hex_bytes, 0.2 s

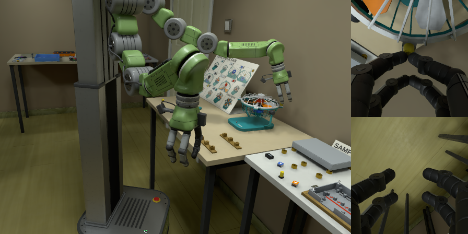R 41 362 648, 1 100 0, 48 -1 88, 35, tips 19 -26 146, 18 25 147, -18 25 147, -18 -25 146. L 555 359 1239, 37 92 -13, 33 0 95, 0, tips 18 5 145, 18 -11 146, -18 -6 146, -18 5 146. Base. Camera 516, 2 36 93, 100 -5 0

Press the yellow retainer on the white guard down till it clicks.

7FA802802800800800B8B8008008008008008008008008008008008007D77FF79E800800800FFF80088081F80077A832800757838800898832800800800
